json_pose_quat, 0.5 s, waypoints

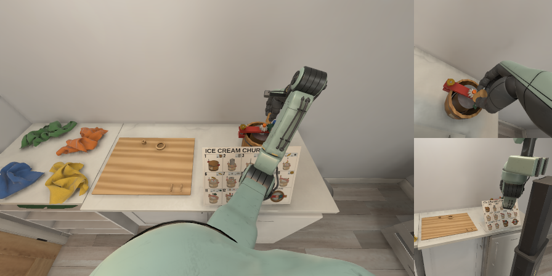R 467 -522 330, 1 1 -100, 83 -56 0, 15, tips 20 38 148, 31 72 150, 7 72 150, -13 52 67. Base. Head -25 49. Camera 101 -34 791, 60 -28 -75, -43 -90 0
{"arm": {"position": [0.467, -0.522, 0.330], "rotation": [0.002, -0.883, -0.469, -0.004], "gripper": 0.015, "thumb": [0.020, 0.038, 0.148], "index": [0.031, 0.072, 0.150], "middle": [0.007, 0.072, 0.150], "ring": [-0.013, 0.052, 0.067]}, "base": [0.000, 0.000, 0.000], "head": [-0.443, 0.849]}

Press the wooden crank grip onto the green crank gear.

{"arm": {"position": [0.452, -0.553, 0.318], "rotation": [-0.001, -0.889, -0.457, -0.001], "gripper": 0.001, "thumb": [0.019, 0.054, 0.143], "index": [0.029, 0.063, 0.147], "middle": [0.007, 0.064, 0.146]}, "head": [-0.442, 0.849]}
